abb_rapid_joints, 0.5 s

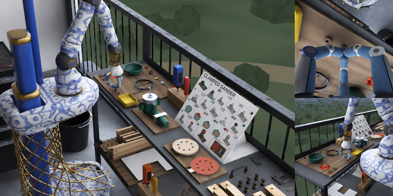R joints -12 25 -2 139 3 16 -82, 354 54 33, 0 0 -100, 0 100 0, 3, tips 0 -10 132, 8 5 132, -9 5 132. Torso joints 514. Base. Camera -596 -2048 1298, 42 76 -50, 88 -48 0
MoveAbsJ [-12.0,24.7,-1.8,139.1,2.7,16.4,-82.2], vmax, fine, tool0;
g_MoveTo 3.1;
Set_thumb [0.0,-9.5,132.2];
Set_index [7.9,4.6,132.3];
Set_middle [-8.7,5.0,132.2];
Set_torso [514.2];
Set_base [0.0,0.0,0.0];

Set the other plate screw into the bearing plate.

MoveAbsJ [-12.1,21.6,-2.1,139.2,2.3,19.4,-82.0], vmax, fine, tool0;
g_MoveTo 0.0;
Set_thumb [0.0,-6.7,130.2];
Set_index [4.1,2.5,129.5];
Set_middle [-4.7,2.9,128.8];
Set_base [-0.1,0.2,0.0];
